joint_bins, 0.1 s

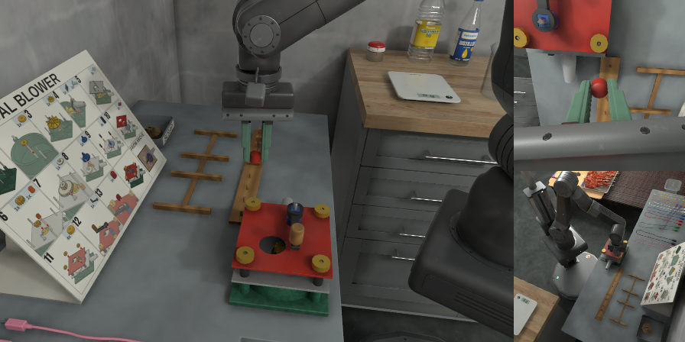R joints -34 28 95 -1 57 -92, 458 191 174, 1 -1 -100, 80 60 0, 19. Torso joints 472. Base. Camera 145 662 514, 46 -70 -55, -82 -57 3

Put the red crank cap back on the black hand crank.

119 121 139 128 124 137 0 128 128 128 128
